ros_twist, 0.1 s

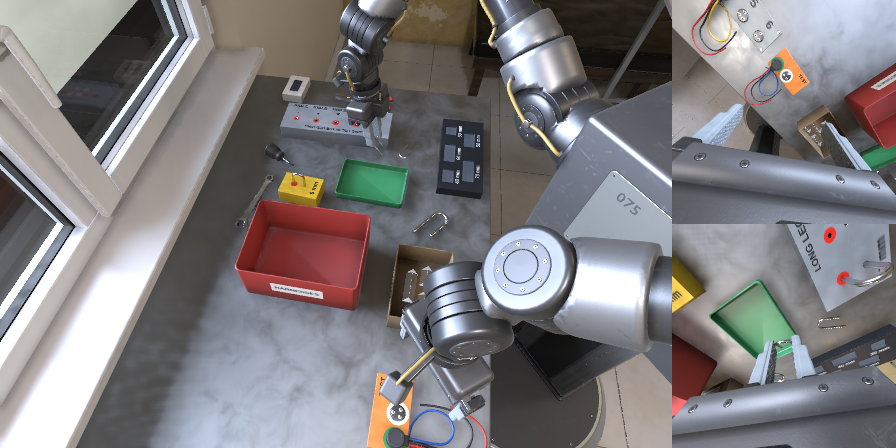R 233 -566 114, -10 17 -98, -85 -53 0, 23. L 457 -17 258, 0 0 -100, 0 -100 0, 110. Camera 623 72 846, -22 -51 -83, -90 44 -4

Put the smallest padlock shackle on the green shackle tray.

right_twist: {linear: {x: 0.022, y: 0.110, z: -0.041}, angular: {x: 0.58, y: 0.32, z: -0.30}}
right_gripper: {position: 0.000}
left_twist: {linear: {x: 0.000, y: 0.000, z: 0.000}, angular: {x: 0.00, y: 0.00, z: 0.00}}
left_gripper: {position: 0.110}
